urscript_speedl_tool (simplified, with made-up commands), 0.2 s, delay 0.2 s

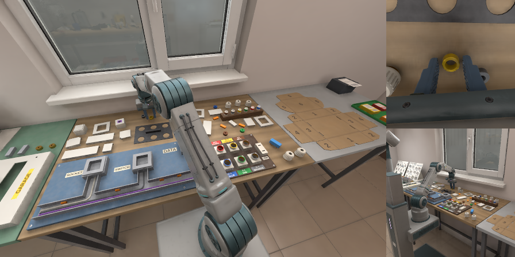R -247 531 641, -2 100 8, -95 0 -31, 33. Base. Camera 549, 0 70 71, 100 0 0

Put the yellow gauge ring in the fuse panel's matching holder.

speedl(in_tool([0.001, 0.001, 0.002, 0.00, 0.00, 0.00]), a=5)
rq_move(255)
set_base([0.000, 0.000, 0.00])
